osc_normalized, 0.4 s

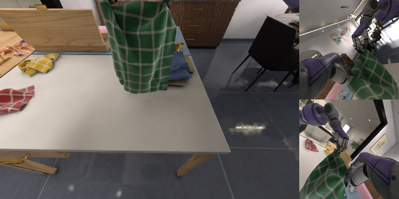R 591 -48 1183, 30 29 -91, 49 77 41, 0, tips 15 42 123, 21 52 126, 3 48 124, -12 47 121. L 591 114 1182, 34 -25 -91, -58 70 -41, 0, tips 13 -60 116, 22 -54 124, 3 -55 125, -13 -51 122. Base. Head 0 50. Camera 180 0 1248, 64 0 -77, 0 -100 0

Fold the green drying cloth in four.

[0.032, 0.132, 0.002, 0.000, 0.000, 0.000, 1.00, 0.000, 0.000, 0.000, 0.000, 0.000, 0.000, 0.000, 0.000, 0.000, 0.000, 0.000, 0.000, 0.031, 0.132, 0.000, -0.002, 0.006, -0.087, 1.00, 0.000, 0.000, 0.000, 0.000, 0.000, 0.000, 0.000, 0.000, 0.000, 0.000, 0.000, 0.000, 0.000, 0.000, 0.000, 0.000, 0.000]
